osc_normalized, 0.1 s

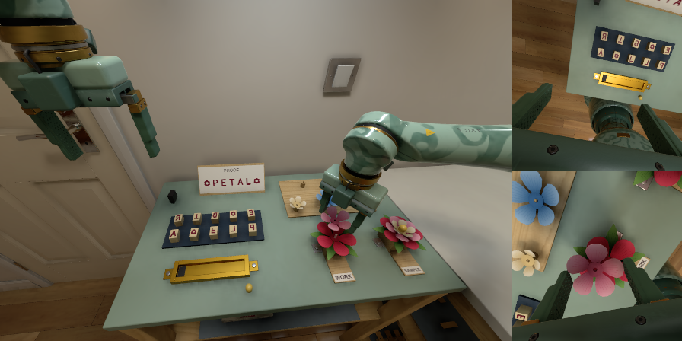R 416 -274 102, 0 0 -100, -88 -48 0, 66. L 489 137 310, 0 0 -100, -18 -98 0, 110. Base. Camera 201 -21 466, 75 -18 -63, -24 -97 0

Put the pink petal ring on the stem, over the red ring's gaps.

[-0.028, 0.005, -0.021, -0.007, -0.002, -0.012, -0.18, 0.000, 0.000, 0.000, 0.000, 0.000, 0.000, -1.00, 0.000, 0.000, 0.000]
